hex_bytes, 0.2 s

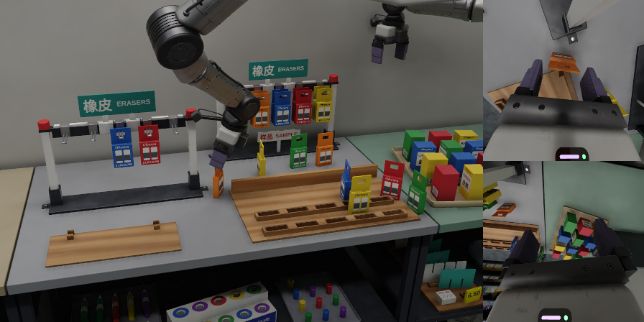R 474 428 1676, -1 100 0, 85 1 53, 94. L -55 615 1313, -33 94 8, 24 0 97, 66. Base. Camera 1583, 0 43 90, 100 0 0

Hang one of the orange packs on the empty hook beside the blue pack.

8008008008008008000007C77FF8AB8008008004CA800800800
